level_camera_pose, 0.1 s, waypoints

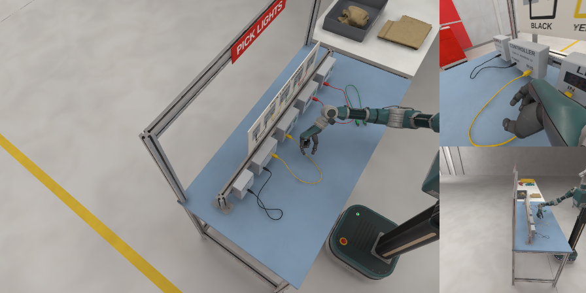R 338 1314 708, 2 71 -71, -100 1 -1, 15, tips 15 25 125, 15 69 125, 6 43 74, -10 40 66, -22 39 60. Base. Camera 2252, -8 86 50, 100 9 0
R584828427502571429400501499015t500500500i500500500m500500500r500500500l500500500 B500500500

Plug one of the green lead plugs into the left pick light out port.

R584828427501570429400501499015i500500501m500500499 B497476500
